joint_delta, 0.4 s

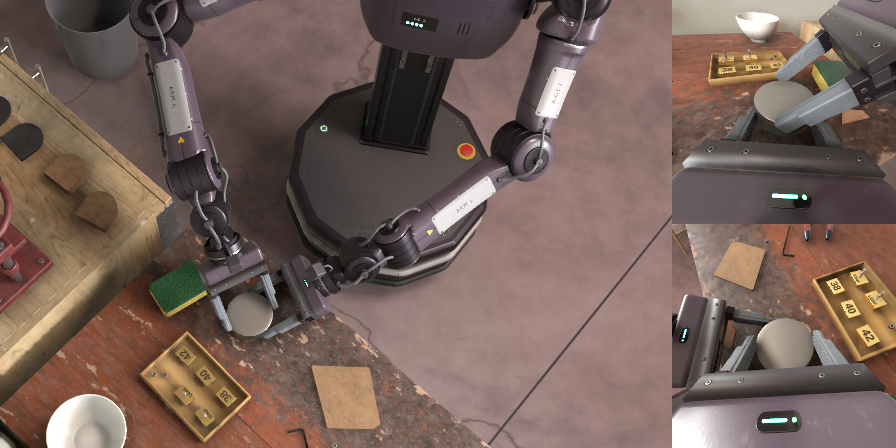R joints 51 61 -65 89 -36 -3 -113, 623 -253 806, 56 42 -71, 60 -80 0, 82. L joints 42 -3 -62 53 -15 -5 -146, 611 -235 778, 49 -78 -38, -85 -53 0, 74. Torso joints 662. Camera 1192 -141 2556, -40 1 -92, -14 99 7

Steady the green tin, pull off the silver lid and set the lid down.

R504501501502495498501490 L500494497482504511497490
